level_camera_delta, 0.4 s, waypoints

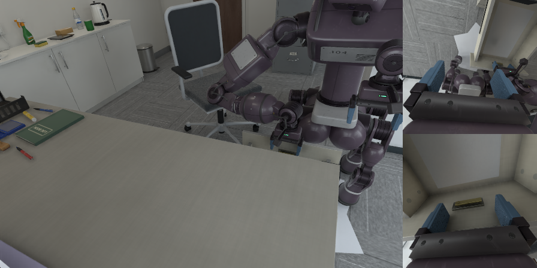R 282 661 781, -2 100 1, -88 -2 48, 94. L 429 398 559, 0 100 0, -88 0 47, 94. Camera 1225, -6 58 81, 99 11 0

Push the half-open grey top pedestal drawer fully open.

R510501519500501500500 L500500500500500500500
